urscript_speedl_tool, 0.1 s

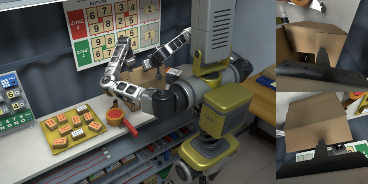R 24 623 1070, -36 72 60, -86 0 -51, 0. L -63 688 1139, 12 99 7, -40 -1 92, 0. Base. Camera 890, -2 59 81, 100 3 0

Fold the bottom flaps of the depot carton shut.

speedl(in_tool([-0.026, -0.002, 0.115, -0.01, -0.62, 0.02]), a=5) # right
rq_move(255) # right
speedl(in_tool([0.000, 0.000, 0.000, 0.00, 0.00, 0.00]), a=5) # left
rq_move(255) # left
set_base([0.000, 0.000, 0.00])
